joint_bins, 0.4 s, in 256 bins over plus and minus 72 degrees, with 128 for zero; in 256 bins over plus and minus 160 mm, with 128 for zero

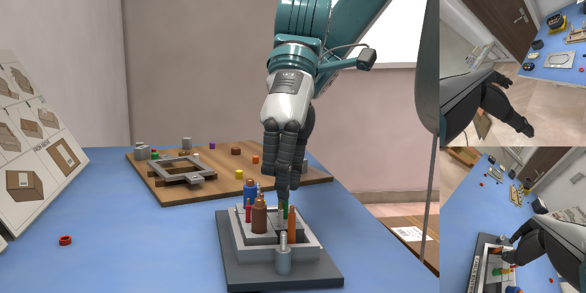R joints 27 27 -39 113 29 -75 14, 439 -103 102, 0 0 -100, 83 56 0, 13, tips 15 27 125, 15 66 125, 6 43 74. L joints 50 104 -58 124 57 -57 68, 372 500 248, 0 0 -100, -86 -50 0, 96, tips 15 12 123, 21 -106 124, 4 -106 125. Torso joints 424. Base. Camera 756 279 267, -49 -84 -23, -86 51 -2

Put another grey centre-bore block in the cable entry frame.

116 148 142 144 139 130 129 43 128 127 128 128 128 128 128 128 128 128 128 128 128 128 128 128 255 128 128 128 128 128 128 128 128 128 128 128 128 128
